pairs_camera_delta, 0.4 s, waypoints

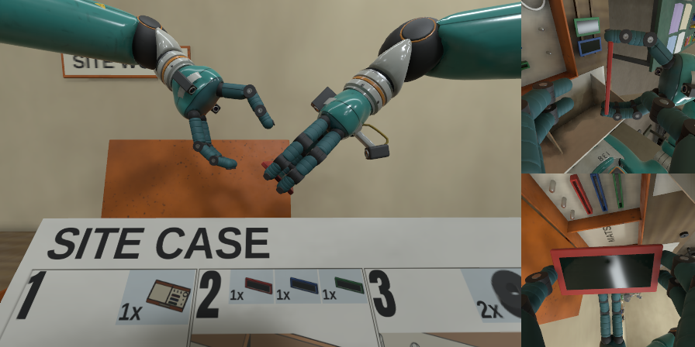R 35 -1 279, -70 69 17, -17 8 -98, 105, tips 0 -62 146, 12 60 147, -12 60 147. L -24 -53 287, 70 71 -6, 69 -70 -16, 73, tips 0 45 146, 12 -46 147, -12 -46 147. Base. Head 0 5. Camera 306, 0 -100 -9

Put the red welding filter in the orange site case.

R: position x=+0 y=+0 z=+0 grip=-15 thumb thumb_x=+0 thumb_y=+11 thumb_z=+1 index index_x=+0 index_y=-8 index_z=+1 middle middle_x=+0 middle_y=-8 middle_z=+1 | L: position x=+7 y=+8 z=+0 grip=-16 thumb thumb_x=+0 thumb_y=-8 thumb_z=+0 index index_x=+0 index_y=+9 index_z=+0 middle middle_x=+0 middle_y=+9 middle_z=+0 | base forward=+0 left=+0 turn_left=+0.0 | head pan=+0.0 tilt=+0.1
